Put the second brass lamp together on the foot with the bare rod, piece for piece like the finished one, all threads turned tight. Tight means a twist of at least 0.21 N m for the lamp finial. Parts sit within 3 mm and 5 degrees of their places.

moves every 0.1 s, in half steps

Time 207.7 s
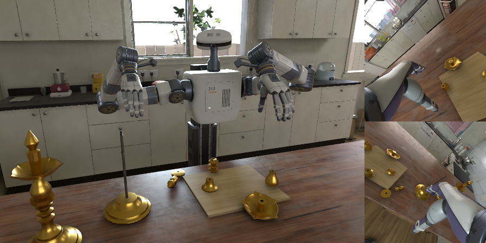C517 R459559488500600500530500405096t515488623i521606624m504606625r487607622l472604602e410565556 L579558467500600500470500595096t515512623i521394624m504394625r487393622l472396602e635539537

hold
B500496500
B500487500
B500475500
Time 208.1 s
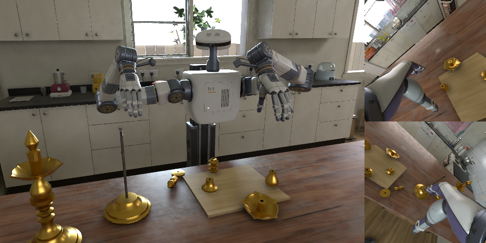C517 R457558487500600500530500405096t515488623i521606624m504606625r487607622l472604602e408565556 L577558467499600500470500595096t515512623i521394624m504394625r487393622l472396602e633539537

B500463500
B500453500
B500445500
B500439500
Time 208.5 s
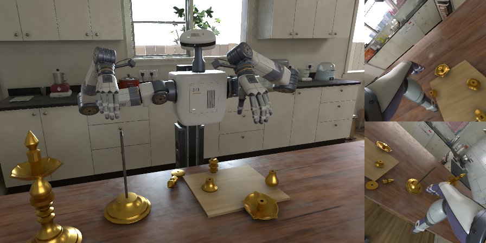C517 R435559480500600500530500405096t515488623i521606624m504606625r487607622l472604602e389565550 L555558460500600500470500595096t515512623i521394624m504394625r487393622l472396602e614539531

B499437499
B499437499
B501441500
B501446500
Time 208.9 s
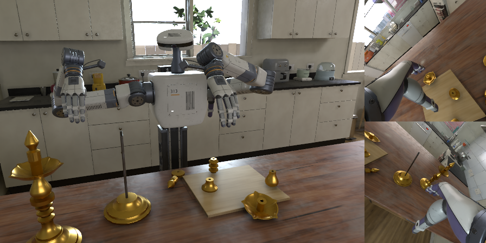C517 R411559473500600500530500405096t515488623i521606624m504606625r487607622l472604602e363565542 L531558453500600500470500595096t515512623i521394624m504394625r487393622l472396602e588539523

B499454500
B499463500
B500475500
B500487500
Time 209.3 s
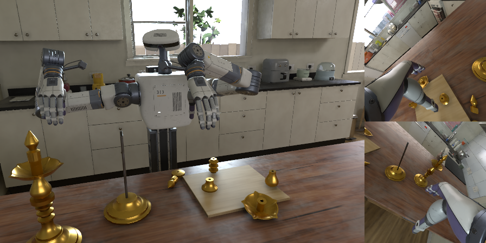C517 R394559468501600500530500405096t515488623i521606624m504606625r487607622l472604602e347565537 L514558448500600500470500595096t515512623i521394624m504394625r487393622l472396602e571539518

hold
hold
hold
hold
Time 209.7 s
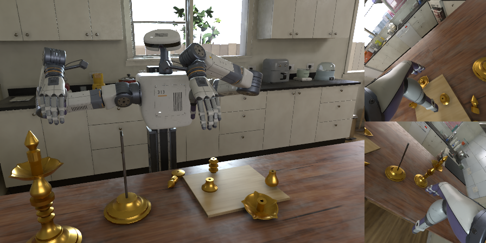C517 R396559468500600500530500405096t515488623i521606624m504606625r487607622l472604602e346565537 L515558448500600500470500595096t515512623i521394624m504394625r487393622l472396602e571539518

hold
hold
hold
hold
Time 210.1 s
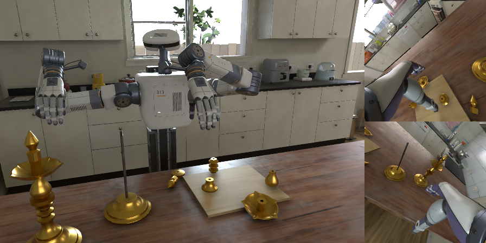C517 R395559468500600500530500405096t515488623i521606624m504606625r487607622l472604602e346565537 L515558448500600500470500595096t515512623i521394624m504394625r487393622l472396602e571539518

hold
hold
hold
Lm500502500
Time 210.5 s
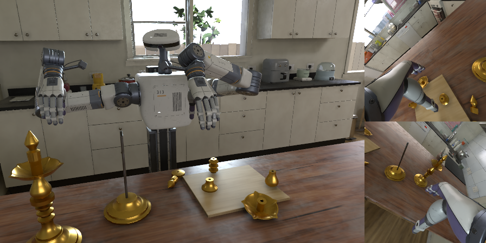C517 R395559468500600500530500405096t515488623i521606624m504606625r487607622l472604602e346565537 L515558448500600500470500595096t515512623i521394624m504394625r487393622l472396602e571539518

Li498500500m500519499r500511501l500502501
Li496500500m500544485r500542494l502524507
Li495500500m501555462r502563467l506554496
Lm502541456r503550448l507561468
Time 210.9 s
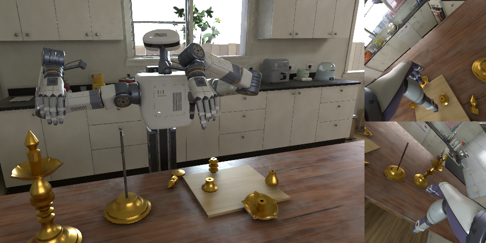C517 R395559468500600500530500405096t515488623i521606624m504606625r487607622l472604602e346565537 L515558448500600500470500595080t515512623i517394624m504439609r488438613l474424609e571539518

Li498500500m502517469r502523457l505538455
Lm501504488l501510466
Lm500501494l500499484
Lt500499500i500501500m500500496r500499495
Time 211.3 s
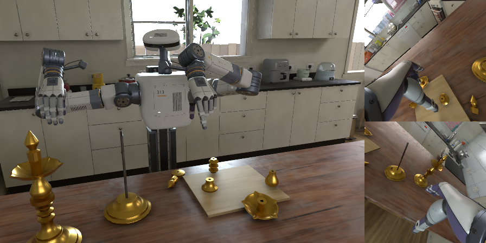C517 R395559468500600500530500405096t515488623i521606624m504606625r487607622l472604602e346565537 L515558448500600500470500595072t515512623i515395624m506457577r490461570l478461562e571539518

R514500500501502494500 L507516503499504506500t500488501i500511501l501500496
R538500497503504483500 L519542505499508516500t500486501i500512501
R562500495505506473500 L534570508499514527500t500485501i500515501
R578500495508508466500 L542584509498518533500t500487500i500514500
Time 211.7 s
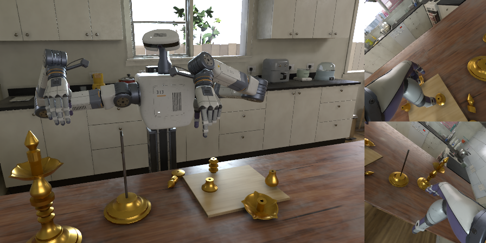C517 R404559468513599503527499404096t515488623i521606624m504606625r487607622l472604602e346564536 L518568449488599500477498597048t515496624i515411625m506456575r490460566l479461559e578547520

R583502496510508464500 L544592511496520537500t500487500i500513500
R583502496508510462500 L542594511494520538500t500497500i500501500e580598563
R581504496507510460500 L541594513496520537500t500486499i500511499m500500498r500500499l500500499
R581504496507508460500 L541592513496520537500t500497500i500505500m500500499r501500500l500500501
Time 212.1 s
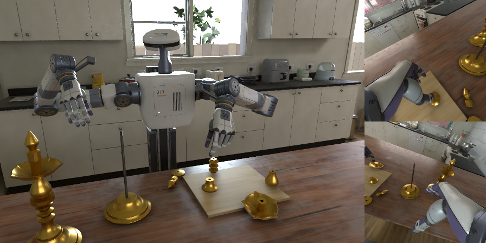C517 R421559467538592507520499402096t515488623i521606624m504606625r487607622l472604602e347562534 L526586451463593500491496600029t515484624i515423625m506456574r490460566l479461559e594566532

R581504496508508462500 L541594511496520537500t500497500r500500501l500500501
R583504496508508462500 L542594509496518537500t500492499i500509499r500500499l501500500
R572504496508508466500 L538582508498516533500t499500500i500499500r499500500l501500500
R557502498505506473500 L530566507497512527500t500501500l500500499
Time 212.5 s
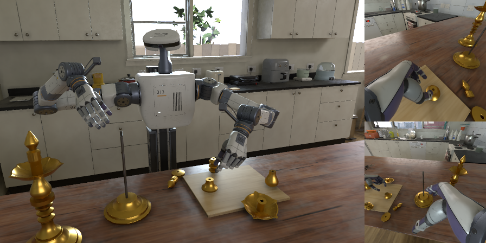C517 R437559466559580509515500401096t515488623i521606624m504606625r487607622l472604602e347560533 L533603453443582504504498600024t515480624i515427625m506456574r490460566l479461559e601582545

R535502500503504483500 L517542503497508517500l499500500
R514502500 L506520501
hold
Ll501500500
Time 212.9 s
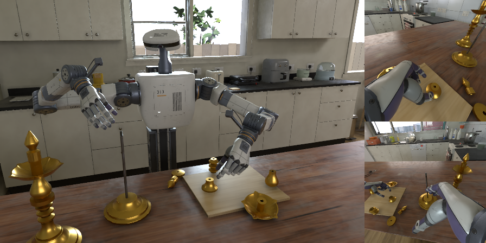C517 R441559466563577509514500401096t515488623i521606624m504606625r487607622l472604602e347559532 L534607453439579505507499600028t515483624i515423625m506456574r490460566l478461559e601587548

hold
L498502502
L489514504
L476528504t500499500
L472534503t500494500i500505500r500500499
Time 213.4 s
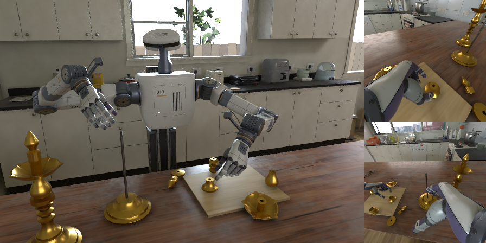C517 R441559466563577509514500401096t515488623i521606624m504606625r487607622l472604602e347559532 L532609454439579504507500600028t515483624i515423625m506456574r490460566l479461559e601588548

R500500500 L472532503t500499500i499500500r501500500e493510497
L476528502t500492499i500507499m500500499r500500499l500500499
L482522503t500501500i499500500m500500501r500500501l500500501
L490514502500500502500m500500501l500500501
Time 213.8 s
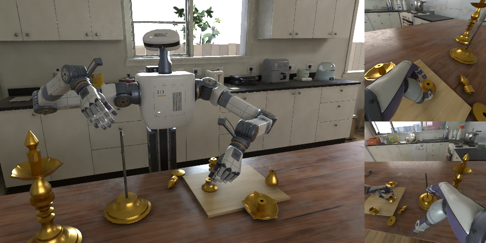C517 R441559466563577509514500401096t515488623i521606624m504606625r487607622l472604602e347559532 L527615455439579505507499600020t515477624i515428625m506456573r490460566l479461559e599590548

Li500498501
hold
L500500500t500496500i500505500
Lt500495500i500506500r500500499
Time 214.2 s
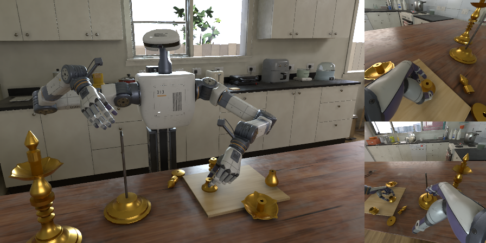C517 R441559466563577509514500401096t515488623i521606624m504606625r487607622l472604602e347559532 L527615454438578505507499600023t515480624i515426626m506456574r490460567l478461560e599591548

Lt500495500i500506500
Lt500496500i500506500
Lt500496500i500506500
Lt500501500i500502500
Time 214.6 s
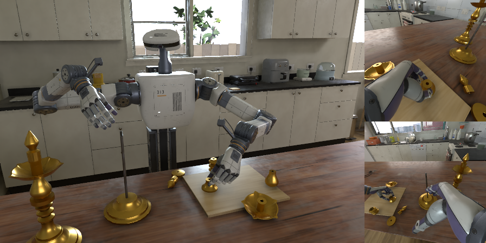C517 R441559466563577509514500401096t515488623i521606624m504606625r487607622l472604602e347559532 L527615454438578505507499600016t515475625i515432626m506456574r490460566l478461560e599591548

Lt500493498i501509497m500500499r500500499l501500499
Lt501486496i502516495m500500497r500500497l501500497
Lt501481495i503519494
Lm500500497r500500497l501500497
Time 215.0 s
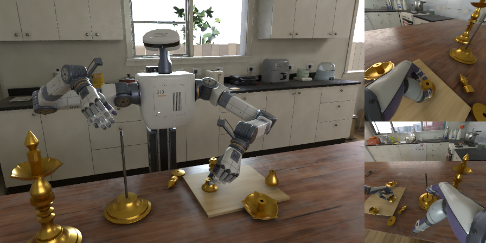C517 R441559466563577509514500401096t515488623i521606624m504606625r487607622l472604602e347559532 L527615454438578505507499600014t515474624i515435625m506456572r490460564l479461558e599591548

Lt501481495m500500497r500500497l501500497
Lm500500497
Lm500500497r500500497l500500498
Li502518494m500500497r500499497l500500498
L500496500
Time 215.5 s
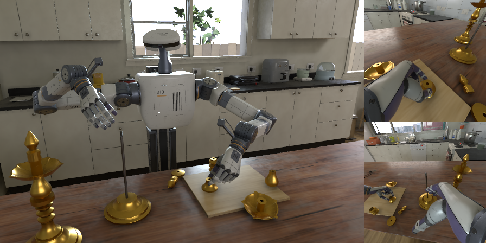C517 R441559466563577509514500401096t515488623i521606624m504606625r487607622l472604602e347559532 L527615455438578505507499600013t515474624i515435625m506456567r490460559l479461554e599591548

L500490500m500500497r500499498l500499498
L500474500
L500454500500498500500t503482495m500500497r500499498
L491430497t503482495i503517495m500499498l500499499
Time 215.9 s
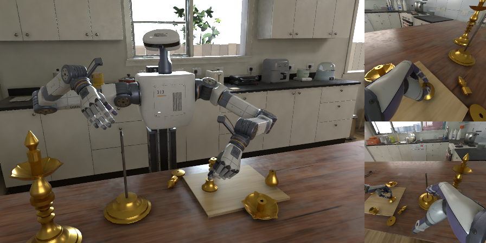C517 R441559466563577509514500401096t515488623i521606624m504606625r487607622l472604602e347559532 L526611455438578504506499600000t516461621i517448621m507456564r490459557l479460552e600589547

L478412492500496500500t501492498i501506498r499499499
L458404483500496500500i501507498r499499499l500499499
L441408476500496500500t499506503i499494504m500501511r500501510l501502508
L439424476500496500500t499504503e468456445
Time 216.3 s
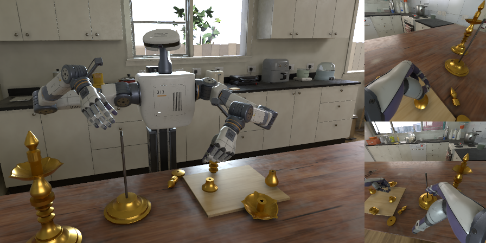C517 R441559466563577509514500401096t515488623i521606624m504606625r487607622l472604602e347559532 L520593452438578503504499600000t516461622i517448623m507456565r490459558l478460553e597582539

L461454484t499502503i499497503
Lt500497501i500502501l500500502
L500500500500500500500t499495500i500505500
L502500502t500494500i501505500
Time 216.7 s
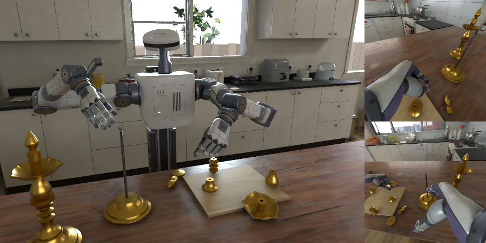C517 R441559466563577509514500401096t515488623i521606624m504606625r487607622l472604602e347559532 L515587450438579502502499600000t515461625i516446626m507456574r490460566l479461560e594578535

Lt500492497i501508497r500500499l500500499
Lt502484494i503516493m500500497r500500497l500500497
L506508501500504500500t501488495i502511495r500500498l500500498
L522524500500510500500t500502499i499492501m500500499l501500500
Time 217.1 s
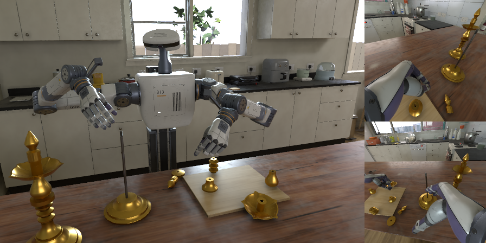C517 R441559466563577509514500401096t515488623i521606624m504606625r487607622l472604602e347559532 L515588450438579503503499600000t515460625i517451625m507456572r490460564l479461557e594578535

L543542501500518500500t500518500i498478501m500500502r500500502l500500502
L557554502500526500500t500525500i498476500m500500503l500500502
L564562505500530500500i499480500
L560560506498528502500
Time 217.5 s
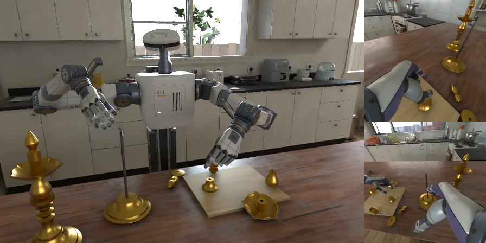C517 R441559466563577509514500401096t515488623i521606624m504606625r487607622l472604602e347559532 L525597451440579512519499598025t515481624i515426626m507456574r490460566l479461559e596583539

L549550504498524502500
L539540501500518500500
L525524502500512500500t501499501
L511512502
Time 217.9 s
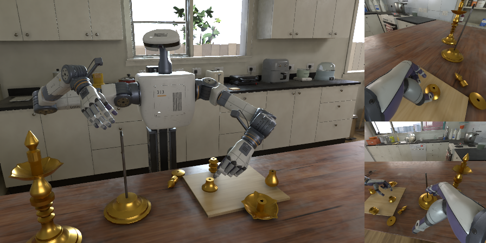C517 R441559466563577509514500401096t515488623i521606624m504606625r487607622l472604602e347559532 L533605452441578519531500595030t514484624i515423626m507456574r490460566l479461560e596587541

Lt500499500
L500500500
hold
L498502500
L489514504
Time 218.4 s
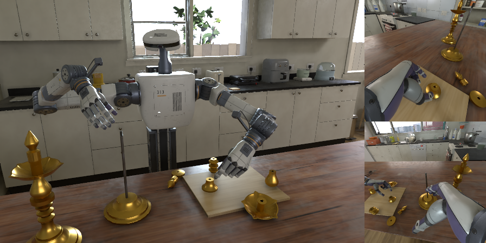C517 R441559466563577509514500401096t515488623i521606624m504606625r487607622l472604602e347559532 L533606452441578520532500595029t515483624i515423626m507456574r490460566l479461560e596587541

L479528508i500501500
L475536508t500495500i500506499m500500499
L477534508t500498500i500503500m499500500
L479530508t501493499i501507499m500500499r500500499l500500499
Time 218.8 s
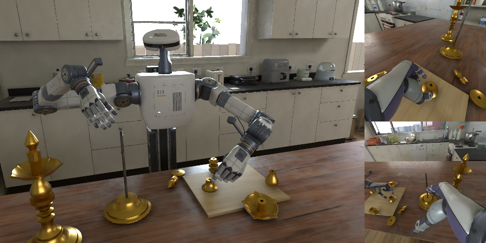C517 R441559466563577509514500401096t515488623i521606624m504606625r487607622l472604602e347559532 L529612453441578520532500595024t515480624i515427625m506456574r490460566l479461560e595590542

L481526507t500501500i500499500m500500501r500501500l501500500
L489516504t500501500
Lr500500501l500500501
hold
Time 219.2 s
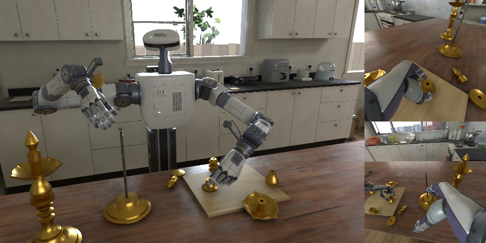C517 R441559466563577509514500401096t515488623i521606624m504606625r487607622l472604602e347559532 L527615454441578520532500595024t515480624i515426625m506456574r490460566l479461559e594592542

Lt500496500i500504500
Lt500495500
Li500504500
Lt500496500i500504500
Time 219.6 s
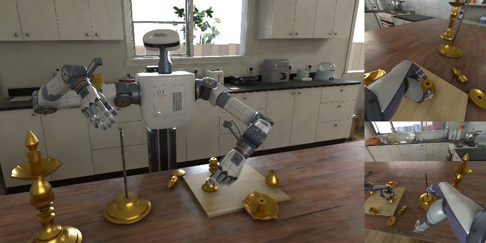C517 R441559466563577509514500401096t515488623i521606624m504606625r487607622l472604602e347559532 L527615454441578520532500595018t515476624i515430625m506456575r490460566l478461560e594592542

Lt500501500i500504500
Lt500502500i500504500
Lt500501500i499500500
Lt501492499i501506499m500500499r500500499l501500499
Lt501484497i502513496m500500497r500500497l501500497
Lt502480495i503518494
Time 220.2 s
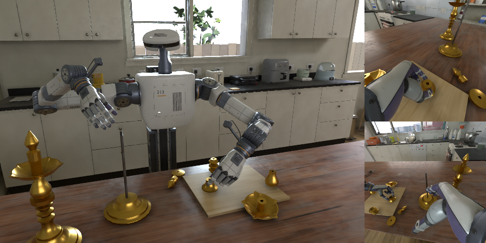C517 R441559466563577509514500401096t515488623i521606624m504606625r487607622l472604602e347559532 L527615454441578520532500595015t515475624i516433625m506456573r490460565l479461559e594592542

Lt501482495m500500497r500500497l501500497
Lt501482495i502518495m500500497r500500497l501500497
Lm500500497r500500497
Lm500500497r500500497l500500498
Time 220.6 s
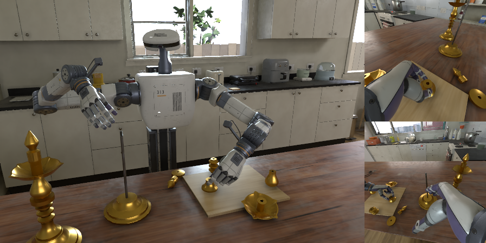C517 R441559466563577509514500401096t515488623i521606624m504606625r487607622l472604602e347559532 L527615454441578520532500595013t515474624i516434625m507456569r490460561l480461555e594592542

Lt502482495m500500497r500500497l500500498
hold
L500498500m500500497r500499498l500499498
L500492500
L500476500500498498500m500500497r499499498
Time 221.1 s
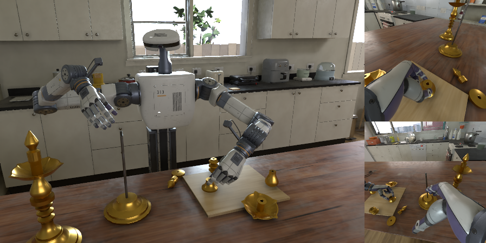C517 R441559466563577509514500401096t515488623i521606624m504606625r487607622l472604602e347559532 L527615454441578520532500595013t515473624i515435625m507456565r491460558l479460552e594592542

L500454500500496500500e511474496
L491430497500494500500t502481495i503517494m500499498r499499499l500499499
L479414494500490500500t500491498
L461406484500488500500t500493498i501506498r500498499
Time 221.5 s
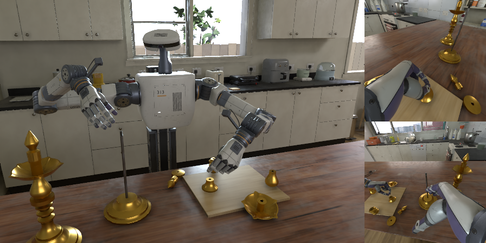C517 R441559466563577509514500401096t515488623i521606624m504606625r487607622l472604602e347559532 L526605454441578518529500596000t517459621i518448621m507456563r490459557l479459551e596586540

L443406477500488500500t498506503i498493504m500501512r500501509l500502508
L444426479500490500500t499505503
L465460488t499503503i499496503r500501508
Lt500498501i500502501
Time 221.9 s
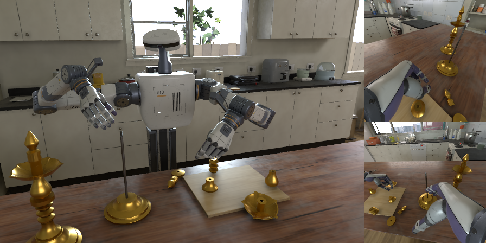C517 R440559466563577509514500401096t515488623i521606624m504606625r487607622l472604602e347559532 L515588450440578514522500598000t515464624i516442625m507457574r490460565l478461559e592579533

L502500500500500500500t500496500i500505500
Lt500495500i501506500
Lt500496500i501505499
Lt500499500
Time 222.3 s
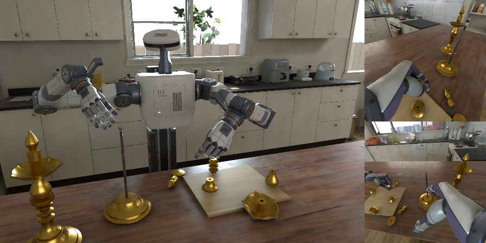C517 R441559466563577509514500401096t515488623i521606624m504606625r487607622l472604602e347559532 L516588450440578514522500598000t515460625i517447626m507456574r490460566l478461559e592579533

L510510500500506500500t500503500i500498500
L526526500500516500500t500513500i499488501
L540542497500526500500t500521500i498479500
L548552496500532500500t500520500i499479500
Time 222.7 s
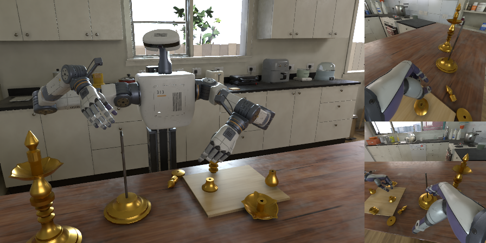C517 R441559466563577509514500401096t515488623i521606624m504606625r487607622l472604602e347559532 L520593450441579519531500595009t515471625i516437626m507456574r490460566l478461559e592581534

L550556497500534500500i499487499
L550554497500532500500
L542546499500528498500
L534536498500522498500
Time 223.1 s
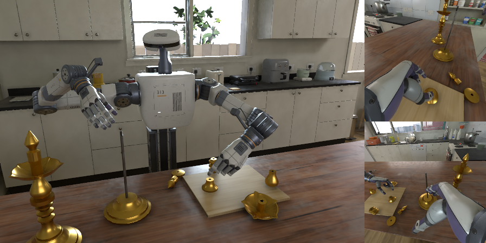C517 R441559466563577509514500401096t515488623i521606624m504606625r487607622l472604602e347559532 L530603450447579531550500586028t515483625i515424625m507456574r490460566l478461559e588584532

L520522501500514500500
L508508501500506500500
hold
hold
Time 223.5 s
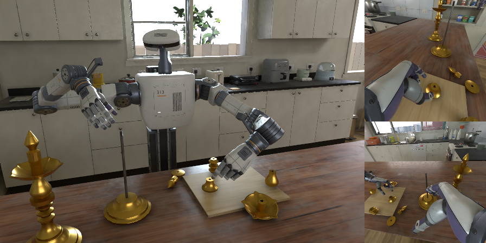C517 R441559466563577509514500401096t515488623i521606624m504606625r487607622l472604602e347559532 L533606450449579535556500583028t515483625i515424625m507456574r490460566l478461559e587584531

hold
L491516506
L482530513t500497500i500501500
L478538516t500492499i500505499m500500499r500500499
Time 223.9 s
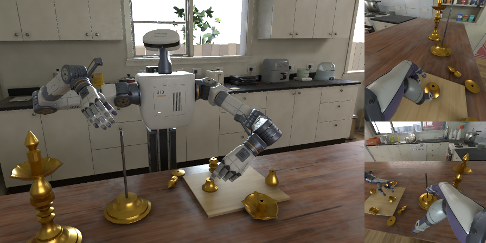C517 R441559466563577509514500401096t515488623i521606624m504606625r487607622l472604602e347559532 L531609451449579535556500583028t515483625i515424625m507456574r490460566l478461559e587586532

L480534516t500498500i500501500m499500500r500501500
L482530513i500501500r500500501
L484526511r500500501
L489516506
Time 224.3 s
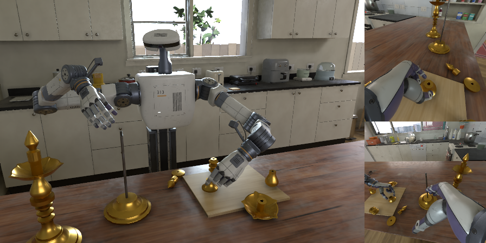C517 R441559466563577509514500401096t515488623i521606624m504606625r487607622l472604602e347559532 L527615454449579535556500583024t515480625i515426625m506456574r490460566l478461559e587590534

hold
hold
L500500500t500494500i500504500
hold
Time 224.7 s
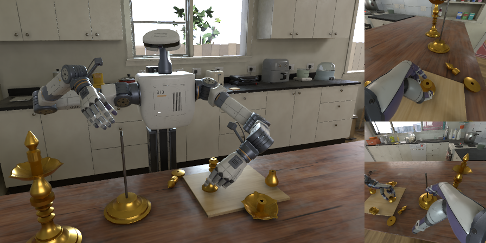C517 R441559466563577509514500401096t515488623i521606624m504606625r487607622l472604602e347559532 L526616454449579535556500583021t515478625i515428625m506456574r490460566l478461559e587591534

Lt500494500i500504500
Lt500498500i500504500
Lt500500499i500504500
Li500504500
Lt500495499r500500499
Lt501487498i501510498m500500498r500500497l501499498
Li501510497m501500497
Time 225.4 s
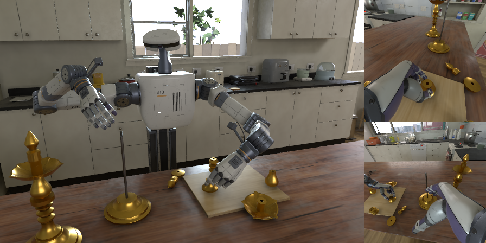C517 R441559466563577509514500401096t515488623i521606624m504606625r487607622l472604602e347559532 L526616454449579535556500583016t515475624i515432626m506456574r490460566l478461559e587591534

Li501510497m501500497r500500497l501499497
Lt500488497i501512497m500500497r500500497
Lm500500497r500500497l500500498
Lt501487497i502513497m500500497r500500497l500500498
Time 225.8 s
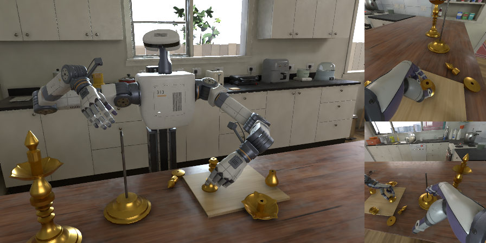C517 R441559466563577509514500401096t515488623i521606624m504606625r487607622l472604602e347559532 L526615454449579535556500583014t515473624i515432625m507456569r490460561l479460555e587591534

Lt501486497m500500497r500500497l500500498
Li502514496m500500497l500499498
L500498500t501485496m500500497r500499497l500499498
L500496500i502515496m500500497l500499498
